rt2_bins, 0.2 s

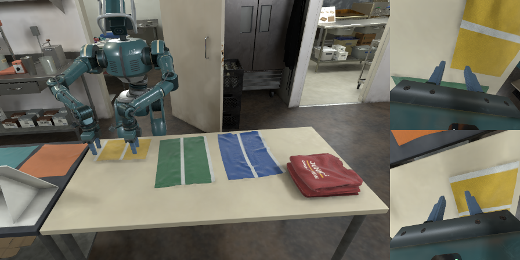R 564 -101 872, 1 0 -100, -100 3 -1, 46. L 575 101 873, -1 0 -100, -100 3 1, 45. Base. Camera 1471 401 1524, -85 0 -53, 3 100 -5

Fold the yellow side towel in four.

0 116 131 130 132 127 109 148 130 125 130 125 129 109 143 128 128 128
